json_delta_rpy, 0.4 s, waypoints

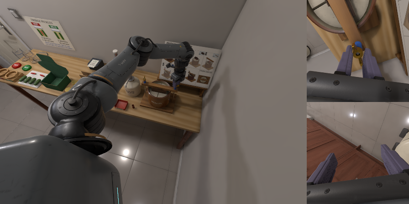R -32 -165 789, -63 10 -77, 76 -8 -64, 94. L 491 608 1041, 0 0 -100, 91 42 0, 25. Base. Head 75 57. Camera 178 67 1742, 14 52 -84, 97 -25 0

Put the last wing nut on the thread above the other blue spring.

{"right": {"position": {"x": 0.0, "y": 0.3, "z": 0.0}}, "left": {"position": {"x": -0.5, "y": 0.4, "z": 0.0}, "rotation": {"roll": 0.4, "pitch": 0.1, "yaw": -53.5}}, "base": {"forward": 0.0, "left": -0.2, "turn_left": 0.0}, "head": {"pan": -0.1, "tilt": 0.0}}
